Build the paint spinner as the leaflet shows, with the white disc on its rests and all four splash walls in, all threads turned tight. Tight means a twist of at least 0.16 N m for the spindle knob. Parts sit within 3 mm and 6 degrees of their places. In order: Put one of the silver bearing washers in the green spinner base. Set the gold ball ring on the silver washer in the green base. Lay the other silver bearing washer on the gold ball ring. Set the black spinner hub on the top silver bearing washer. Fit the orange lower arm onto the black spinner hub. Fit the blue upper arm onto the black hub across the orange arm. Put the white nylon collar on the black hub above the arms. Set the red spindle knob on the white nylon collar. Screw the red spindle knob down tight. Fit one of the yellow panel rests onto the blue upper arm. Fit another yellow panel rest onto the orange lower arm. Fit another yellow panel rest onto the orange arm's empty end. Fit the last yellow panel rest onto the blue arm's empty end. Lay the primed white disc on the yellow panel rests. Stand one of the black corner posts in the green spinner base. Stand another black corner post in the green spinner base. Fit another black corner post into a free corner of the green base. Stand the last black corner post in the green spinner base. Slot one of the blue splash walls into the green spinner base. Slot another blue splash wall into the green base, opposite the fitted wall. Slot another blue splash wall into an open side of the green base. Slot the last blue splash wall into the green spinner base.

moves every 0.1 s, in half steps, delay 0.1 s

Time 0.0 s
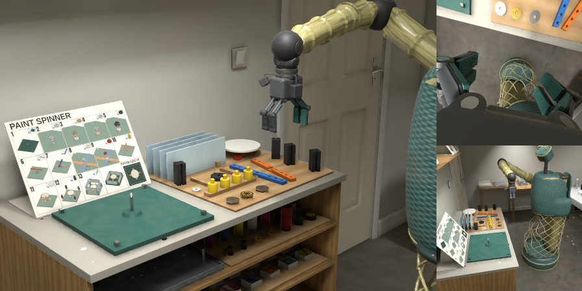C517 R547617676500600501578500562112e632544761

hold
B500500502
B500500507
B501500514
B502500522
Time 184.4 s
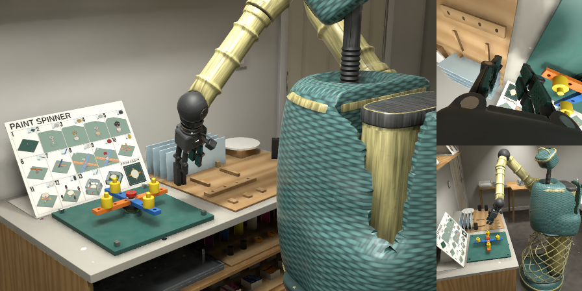C517 R479649699489584553427530438040e560513703

R570508612534458482500
R570508612532462482500
R570508612530464482500
R570508610526466485500e546498527
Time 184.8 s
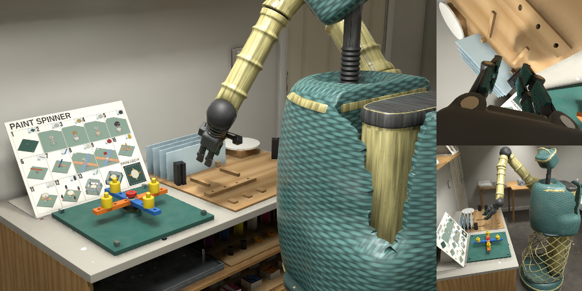C517 R494650723481571568454554430040e570510705

R570508610524468485500e550504532
R570508610524472485500
R570508610524472485500
R570508612524472483500
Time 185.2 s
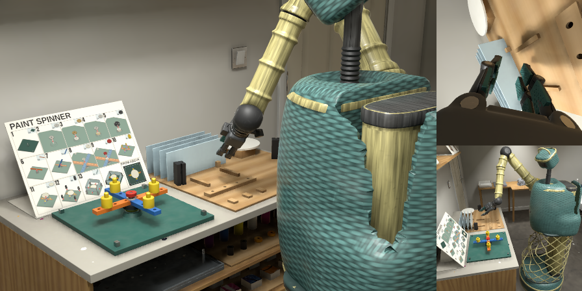C517 R509651747471561574478571433040e581511713

R570508612526474483500
R570512610526474483500e558526543
R567514607526474483500e551528540
R558518594524478483500e541530537
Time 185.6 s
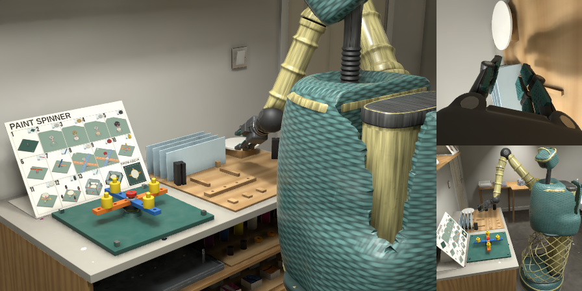C517 R524653771463551578500584445040e595515722

R548520577522482483500e528530535
R533522552516486486500e511526527
R520522528509490489500
R509514511
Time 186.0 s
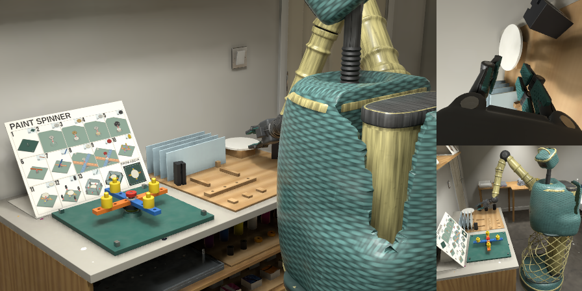C517 R534657788457544579518590460040e602521729

R502504504502498498500
hold
hold
R498500498
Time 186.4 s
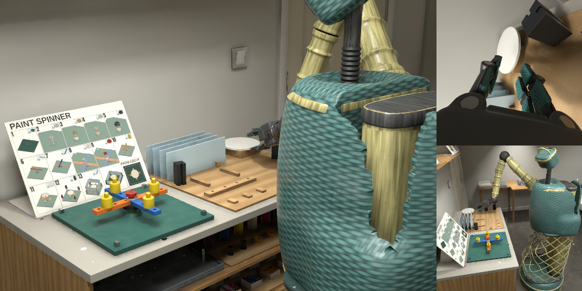C517 R535659789456544578522590462040e602522731

hold
hold
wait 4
R497486506500500500460
R492472517
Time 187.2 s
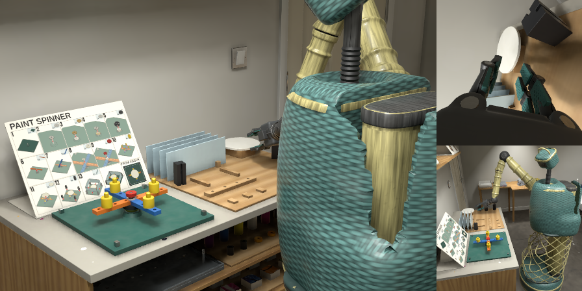C517 R535659789456544578522590462040e602522731

R485468538
R475472557
R467484577e488506503
R466496585e480518515
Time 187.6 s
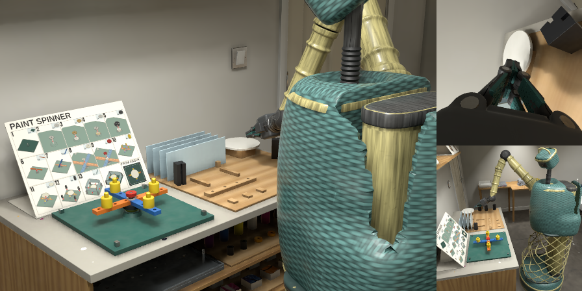C517 R532653797456544579522590462000e603520729

R472516568e479532525
R482532547e482540530
R491536523
R497532508
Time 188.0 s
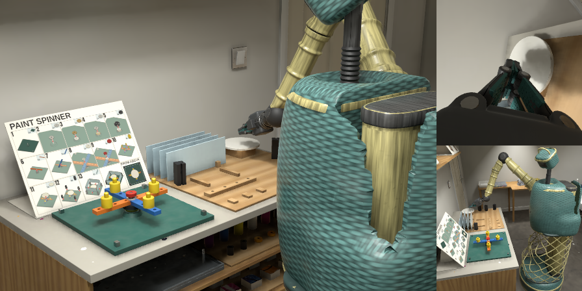C517 R526656812456544578522590462000e598526733

R498530500
R500532498
R500526498
R500516498
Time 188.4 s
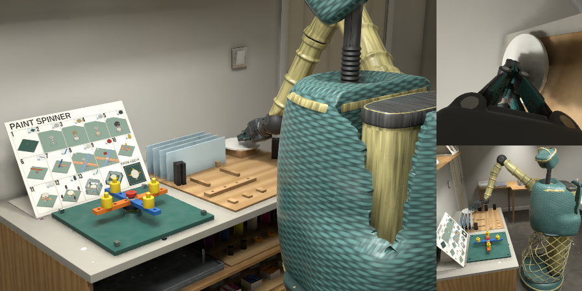C517 R525663813456544578522590462000e597532737

R500504498
R500500498
hold
hold
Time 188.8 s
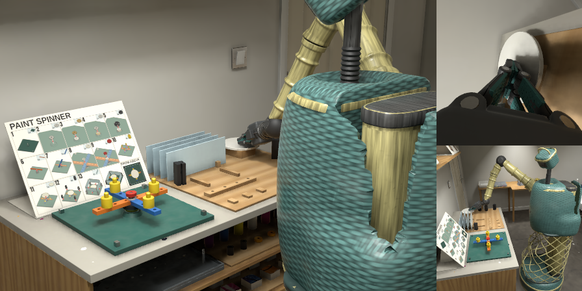C517 R525665813456544578522590462000e596533738

hold
R500502498
hold
R500500500
hold
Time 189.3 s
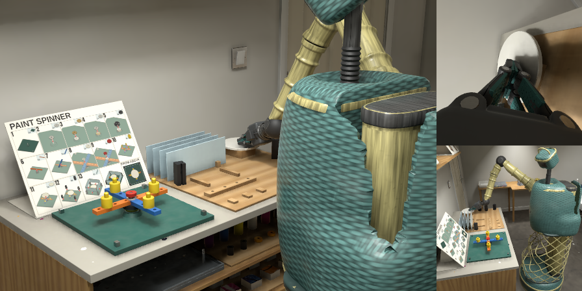C517 R525666813456544578522590462000e596534739

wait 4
R500502498
hold
hold
hold
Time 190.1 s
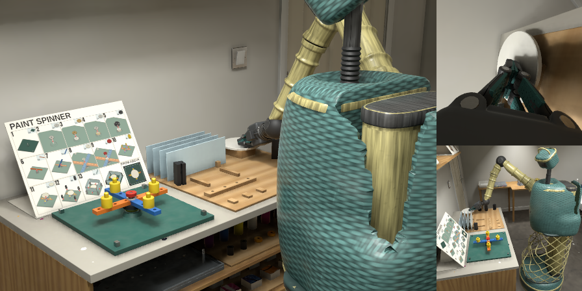C517 R525666813456544578522590462000e596534739

R500500500
R500502500
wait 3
R500504500
hold
hold
R499504492
R500504486
R502504480
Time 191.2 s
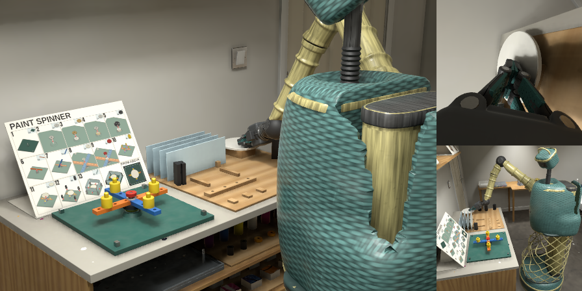C517 R525666813456543579521590462000e596534739

R501504478
R499504478
R499502478
R500504484
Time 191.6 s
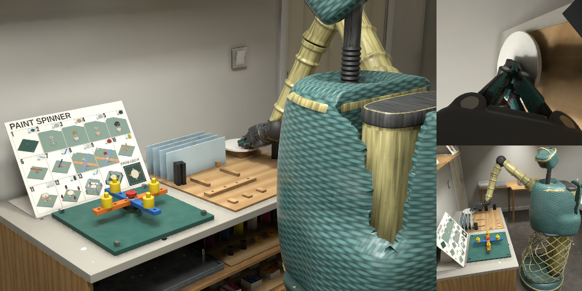C517 R526666808456543579521590462000e596533738

R501502490
R499498494498500500500e495494495
R500490496
R500480498
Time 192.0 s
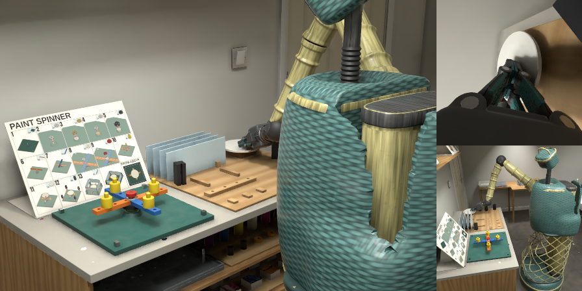C517 R526666806456544579521590462000e595532737

R500474500
R500484500
R498494500
hold
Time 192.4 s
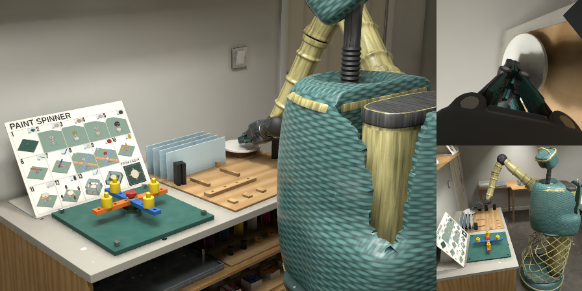C517 R526662806456544578521590462000e596529735

hold
R505486491500500500540
R511474478
R521470459
